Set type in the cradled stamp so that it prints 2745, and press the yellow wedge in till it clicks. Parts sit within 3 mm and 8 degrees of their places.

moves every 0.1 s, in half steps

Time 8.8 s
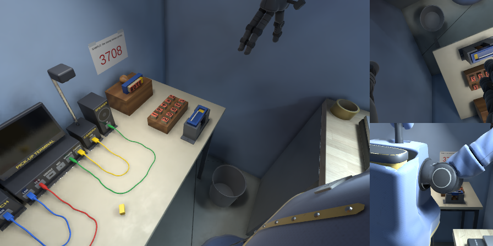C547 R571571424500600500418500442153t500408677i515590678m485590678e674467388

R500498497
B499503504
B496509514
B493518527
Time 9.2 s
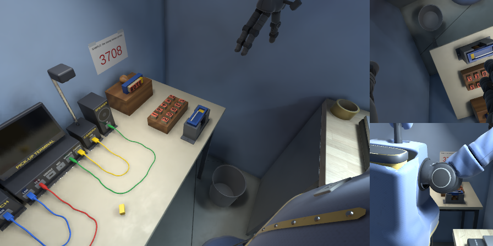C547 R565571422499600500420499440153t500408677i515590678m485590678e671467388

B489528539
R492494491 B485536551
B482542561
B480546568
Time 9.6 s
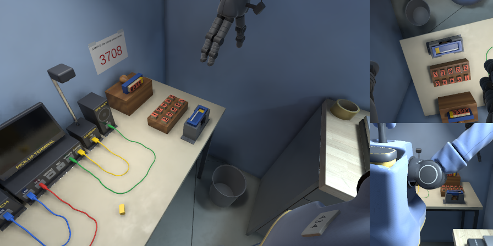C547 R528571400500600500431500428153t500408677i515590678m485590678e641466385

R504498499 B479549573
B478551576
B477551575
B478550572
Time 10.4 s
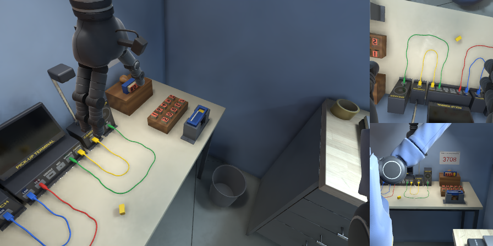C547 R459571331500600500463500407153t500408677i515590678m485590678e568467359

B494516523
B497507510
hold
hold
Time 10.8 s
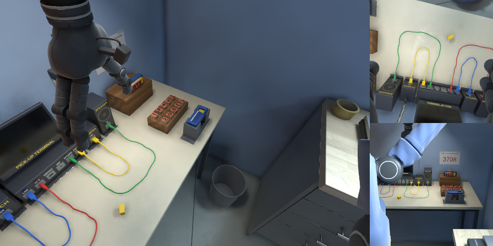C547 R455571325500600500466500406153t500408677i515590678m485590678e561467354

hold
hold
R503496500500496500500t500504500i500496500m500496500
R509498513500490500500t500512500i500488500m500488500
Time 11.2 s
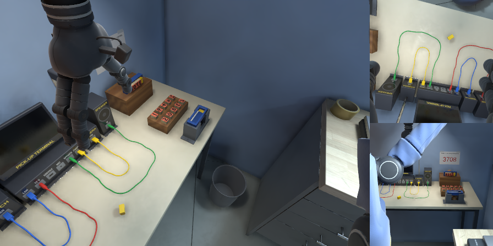C547 R455571326500600500468500405153t500411677i515587679m485587679e561467354

R518502532500480500500
R524508546500470500500t500510499i500490499m500490499e531500502
R530518562500458500500t500507499i500489499m500489499e540494497
R534530573503452500500t500507500i500489500m500489500
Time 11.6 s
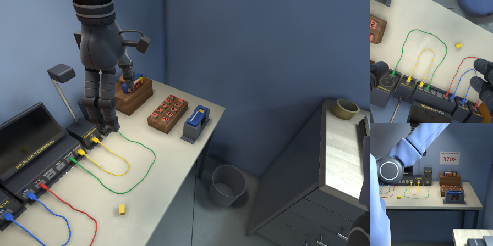C547 R461575338500600499493499400125t500424676i515572678m485572678e568467355

R538548581503448500500t500506500i500488500m500488500
R539564585501446502500t500507500i500487500m500487500
R538574586501444502500t500507500i500489500m500489500
R539578585503444500500t500508500i500495500m500495500
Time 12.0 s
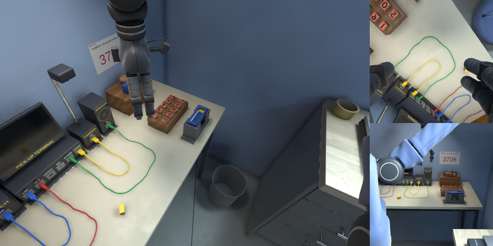C547 R470589356500600499534499406103t500433677i515558678m485558678e576475361

R538578584503446500500t500508500i500497500m500497500
R539578582503446500500t500509500i500498500m500498500
R541578584503446500500i500491500m500491500
R538578584503448500500t500501500i500499500m500499500
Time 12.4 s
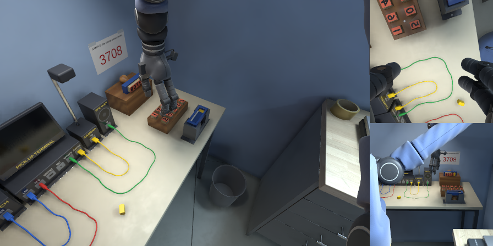C547 R478607375500600499568499427088t500442677i515553678m485553678e583485368

R533578572503452500500t500502500i500497500m500497500
R528572560503460500500i500503500m500503500
R521560543503472500500
R514546528503482500500
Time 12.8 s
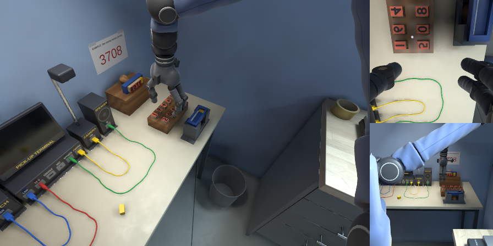C547 R484622387500600500585499447089t500443677i515554678m485554678e585493372

R508530512
R503516500501498502500
R500506497
R502500499
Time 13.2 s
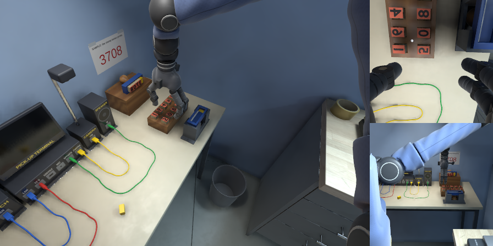C547 R485626388500600500586500449089t500443677i515555678m485555678e585496373

hold
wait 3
R500496494
R501494492
hold
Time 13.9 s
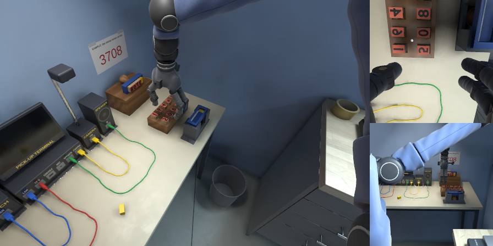C547 R484626388500600500586500449089t500443677i515555678m485555678e585495373

hold
R502496499
hold
Rt500505500i500495500m500495500
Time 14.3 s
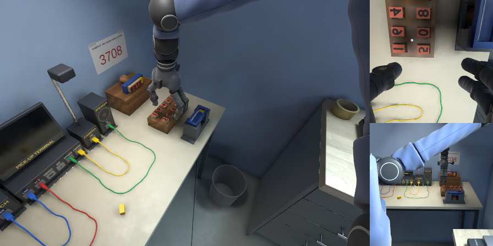C547 R484626388500600500586500449089t500443677i515555678m485555678e585495373

R500500497t500512500i500488500m500488500
R498506501500498500500t500512500i500488500m500488500
R497514505t500512500i500488500m500488500
R495520507t500512500i500488500m500488500
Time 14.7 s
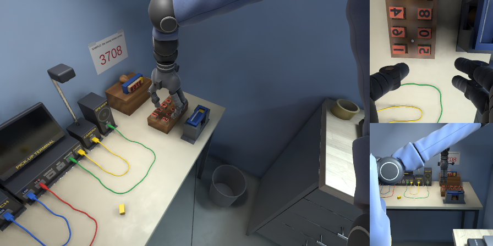C547 R484628389500600500587500450064t500456677i515543678m485543678e583496374

R494524508500498500500t500512500i500488500m500488500
R494524511t500508500i500493500m500493500
R492522512501498502500t500511497i500492498m500492498
R494522511501498502500t500504500i500496500m500496500
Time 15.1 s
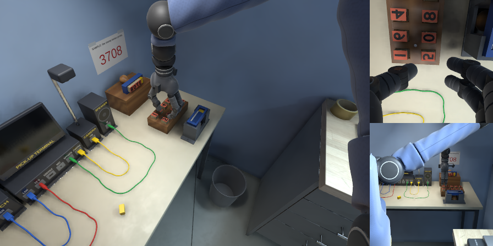C547 R482634391500600500587500451040t500469676i515531678m485531678e580499376

R495524507t500509498i500493499m500493499
R498524504500498500500t500521493i500483496m500483496
R500524503t500505499i500497499m500497499
R500522500t500492503i500504502m500504502
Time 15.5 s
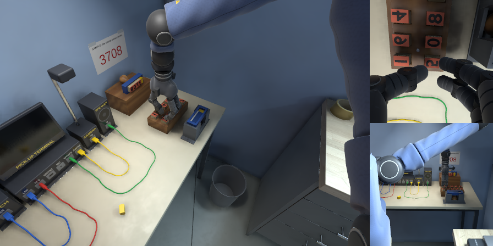C547 R482639393500600500588500452012t500485672i515519675m485519675e577501377

R502520496
R502516496501500502500
R500514497
R502512499i500501500m500501500
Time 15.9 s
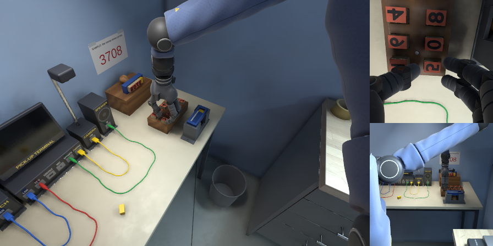C547 R481644393500600500588500452033t500471677i515527678m485527678e576503378

R502510499
R500506497
R502502496
hold
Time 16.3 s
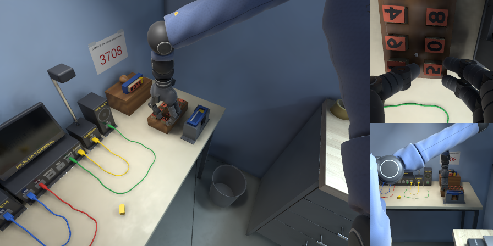C547 R481646393500600500588500452034t500471677i515528678m485528678e576504379

hold
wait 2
R502498499
hold
hold
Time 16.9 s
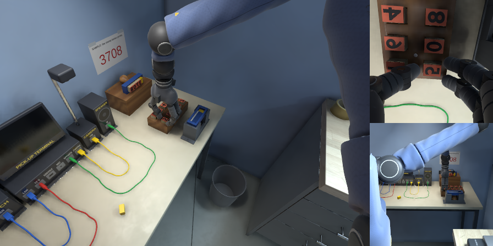C547 R482646393500600500588500452034t500471677i515528678m485528678e576504379

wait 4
R502498499
hold
hold
hold
Rt500505500i500495500m500495500
hold
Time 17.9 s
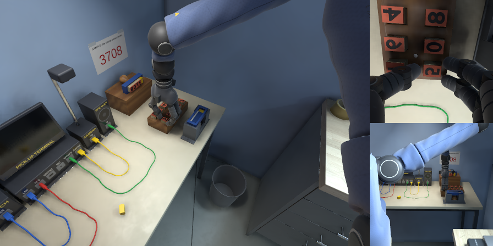C547 R482647393500600500588500452030t500474677i515526678m485526678e576505379

Rt500505500i500495500m500495500
Rt500505500i500495500m500495500
Rt500501500i500494500m500494500
Rt500502499i500498499m500498499
Rt500506498i500496498m500496498
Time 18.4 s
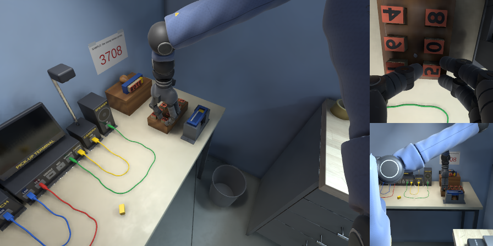C547 R482647393500600500588500452024t500476677i515522679m485522679e576504379

Rt500510496i500495497m500495497
R500492497i500494498m500494498
R500482497t500510497i500493498m500493498
R503464497500502500500t500509497
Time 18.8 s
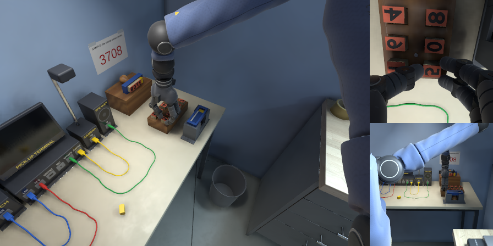C547 R482645393500600500588500452022t500478676i515522678m485522678e576504378

R503442497500504500500
R507428496500516500500
R515426495500536500500
R522438494499558498500
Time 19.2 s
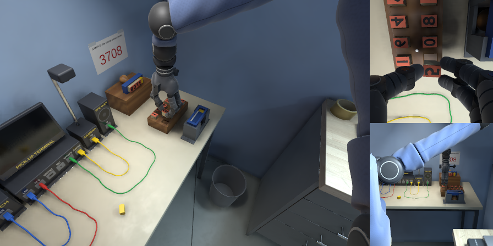C547 R483632393499600500580501441022t500478676i515522678m485522678e582499376

R529458496500578497500e539522506
R533478495500590497500e542538512
R536490493500596500500e542542512
R536496493500596500500e540540510
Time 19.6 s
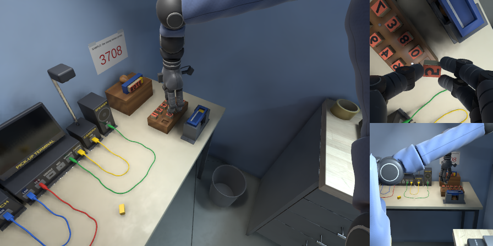C547 R490626392499600500529500404022t500478676i515522678m485522678e593506377

R536498493500596497500e539542511
R533498492500594497500e531528505
R533496492500590497500e523496493
R533496492500588500500e525496492
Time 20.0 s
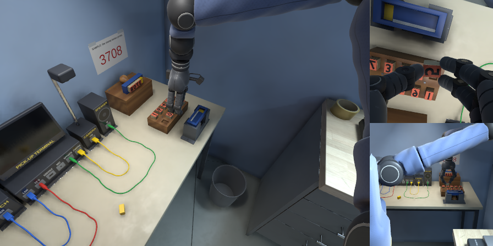C547 R497627391500600500460500408022t500478676i515522678m485522678e601510377

R533496492500590500500
R534498494499590498500e526498493
R533498495499590498500e521484487
R532494494502590499500e525498492
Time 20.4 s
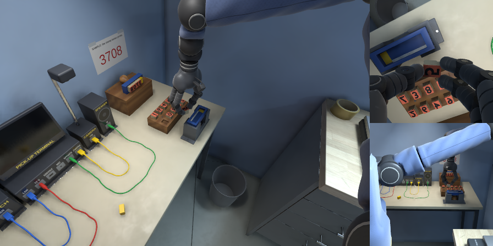C547 R504627390500600500412500453022t500478676i515522678m485522678e607509374

R533496492502590499500e534518497
R534496494500592500500e532508494
R532498494500588500500e520474483
R529498494500578500500e514472483
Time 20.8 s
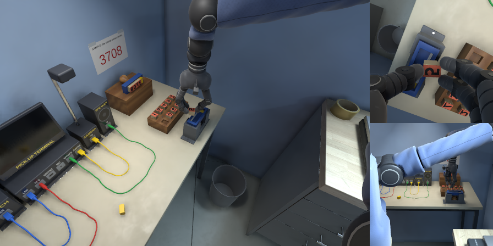C547 R511627389500600500402500518022t500478676i515522678m485522678e613507372

R520504493499556498500e513496494
R513510497500534500500
R507508499500518500500
hold
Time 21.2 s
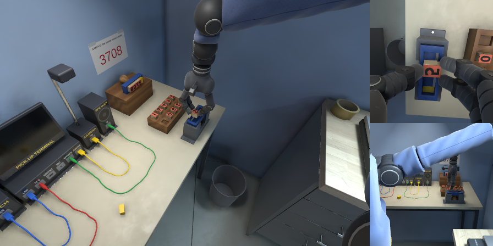C547 R514629389500600500412500547022t500478676i515522678m485522678e616507371

hold
hold
R502502493
R503508492
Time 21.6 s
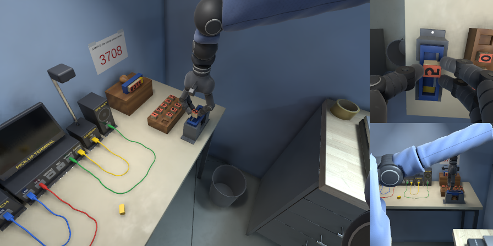C547 R514629388500600500412500547022t500478676i515522678m485522678e616507371

R502512493
R499512493
R498510491
R498508491
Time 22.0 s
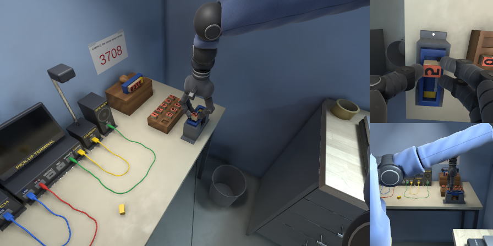C547 R514632387500600500412500547022t500478676i515522678m485522678e615509372

R499506493
R500506494
R500506494
R502508496
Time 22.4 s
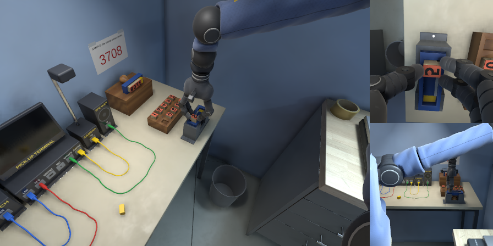C547 R514634387500600500412500547022t500478676i515522678m485522678e615511373

R500508497
R500506497
R500502497
hold
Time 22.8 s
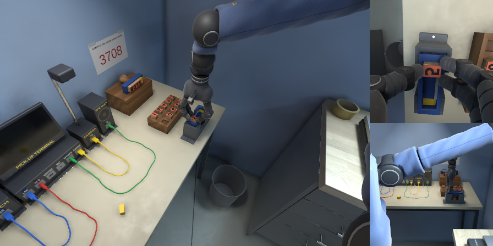C547 R514636387500600500412500547022t500478676i515522678m485522678e614512373

hold
Rt500504499i500496499m500496499
R502496499t500500499i500499500m500499500
R502494499t500499500i500502500m500502500
R500492497t500498500i500503500m500503500
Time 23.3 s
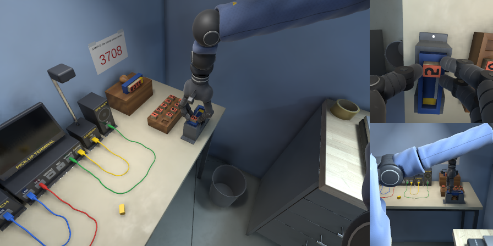C547 R514636387500600500412500547025t500476676i515523678m485523678e615512373

R502484496t500497500i500504500m500504500
R500476497t500496500i500504500m500504500
R494468502e496484495
R489466509t500498500e482466492
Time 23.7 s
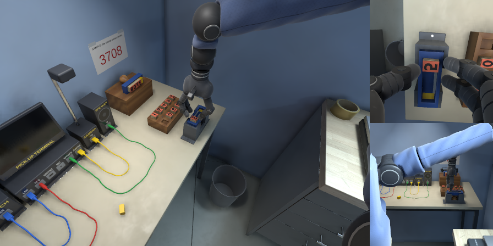C547 R513631387500600500412500547033t500472676i515527678m485527678e615509372

R474478519e464460495
R461490528t500499500e454484508
R452496536e452508518
R447498543
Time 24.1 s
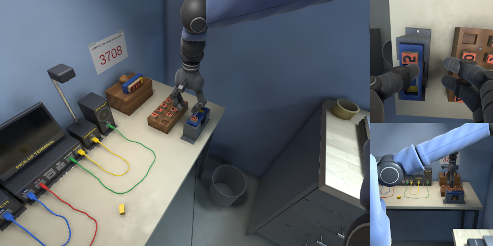C547 R504629395501600499412501547034t500471677i515528678m485528678e605504373

R444498546
R444498546
R443502544
R443506544
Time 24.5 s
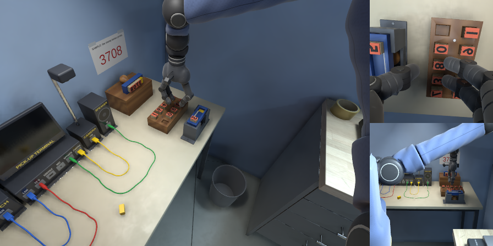C547 R492630405501600499412501547034t500471677i515528678m485528678e592505377

R444516543e427496507
R447530543e422492504
R453534538e427500505
R465528527
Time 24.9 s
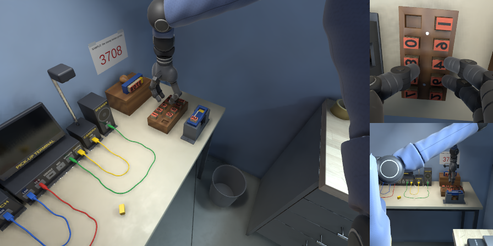C547 R481637415501600499412501547034t500471677i515528678m485528678e575502378

R479520518
R491506508
hold
R502496496501502502500
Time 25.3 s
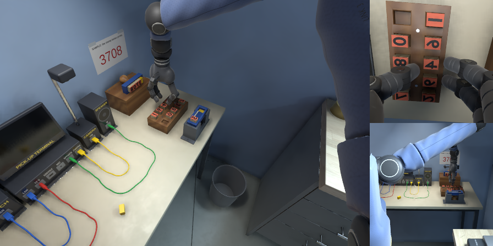C547 R479639417500600500412500547034t500471677i515528678m485528678e571504378

hold
hold
R503498497
R505500496
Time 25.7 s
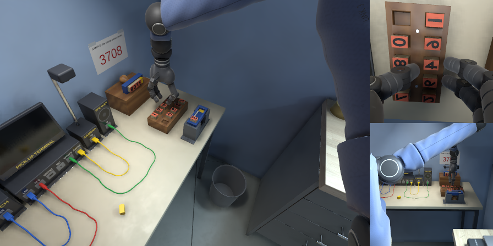C547 R479640416500600500412500548034t500471677i515528678m485528678e571504379

R505506496
R502512496
R502516496
R502518496
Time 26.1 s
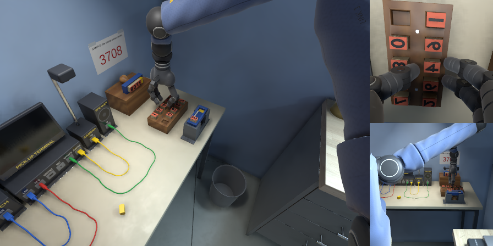C547 R479643416500600500412500548034t500471677i515528678m485528678e571505379

R502518496
R502514499
R502508499
R500504497
